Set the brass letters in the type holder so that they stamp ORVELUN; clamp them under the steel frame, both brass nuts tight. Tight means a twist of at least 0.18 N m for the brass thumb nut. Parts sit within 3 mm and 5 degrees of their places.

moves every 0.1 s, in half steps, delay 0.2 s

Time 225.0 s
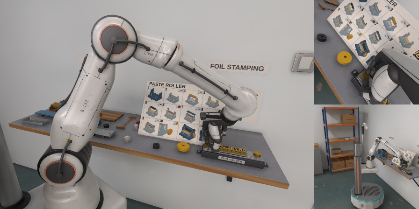C519 R560604411501600502492498600007t525545654i525586656m509561600r486557590l470556580e475498359

R497498500500502500500m500500496r500501496l500501497
R497498500500512500500m500500496r500501496l500501497
R497498500500524500500m500501496r499501496l500501497
R497498500501530499500
R499498499501532499500t503516493m500502498r499502498l500501498
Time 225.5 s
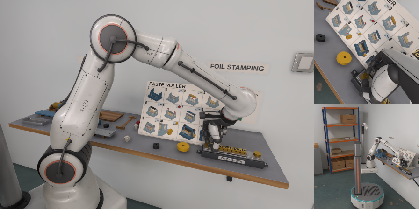C519 R560604411500600502496498600006t524546654i526585656m509561593r486558583l470558575e474497359

R499498499501532499500
R500498500500532500500
R500498500499530499500t506516493m500501499r500502499
R500498500500532497500
R499498499501532499500
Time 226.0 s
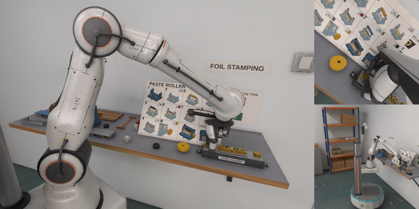C519 R560604411500600502524498597007t520546654i526585656m509564590r485560580l469559572e466494357

R499498499500530500500
R499500499499524499500
R497500500500516497500t509517493i502487494
R496500501501512499500
R496500501500510500500
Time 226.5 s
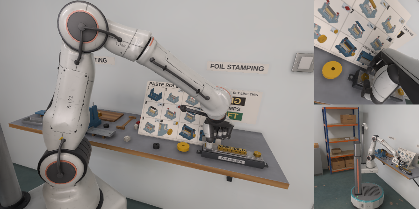C519 R560604411502600502549498587008t520545655i526585656m509564589r486561580l469559572e459492357

R494500502500510500500
R494500502500512500500
R494500502500520500500
R494500502500528500500t509517491
R493502504500532500500
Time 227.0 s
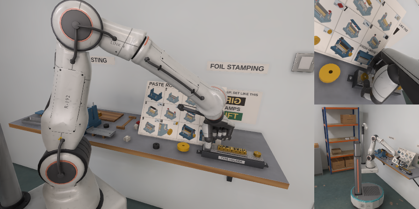C519 R561604410502600502558497581007t520545655i526584656m509564589r486561580l469559572e456491356

R491502505500532500500
R491500505500530500500
R493500507500530500500t512517492i501489496
R493500507500524500500
R493502507500516500500
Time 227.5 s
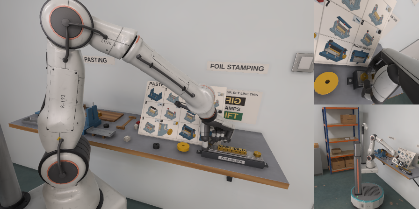C519 R561604410503600502578497563007t518546655i527583655m509564589r486561580l469559572e451490356

R493502507499510501500
R493502507499510501500t514518491i501491496
R493502507499512501500
R499498501500498500500t508516492i502488493
hold
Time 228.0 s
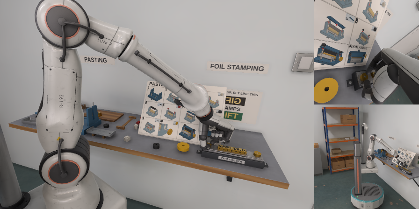C519 R561604410503600501586497550007t518546655i526583656m509564589r486561580l469559572e448490356

hold
hold
hold
R499498501500500500500
hold
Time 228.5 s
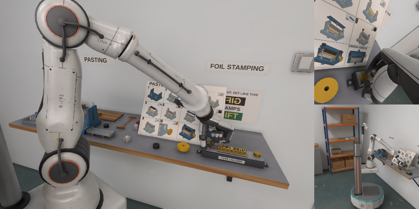C519 R561604409503600501585497552007t519545655i526583655m509564589r486561580l469559572e449490356

hold
hold
R500498500
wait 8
Rt504510496i502493497r501500500l499500500
Rt500502499i500499499
Rt500499500i500501500
Rt500498500i499502500
R499500499t500497500i499503500
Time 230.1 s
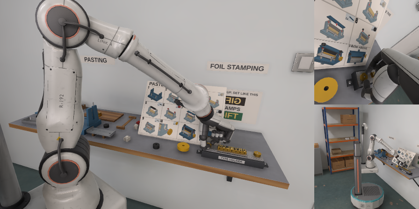C519 R561604409503600501585497553007t519545655i526582655m509564589r487561580l468559572e449490356

Rt500497500i499503500r499500500l501500500
Rt502496500i499506501m500499505r499499502l501500502
Rt504498499m500498510r500495505l502497507
Ri499504501m500497511r500497508l501498505
Rt503501500m500499509r500499505l501498507
Rt502501500m500500506r500500503l500500504
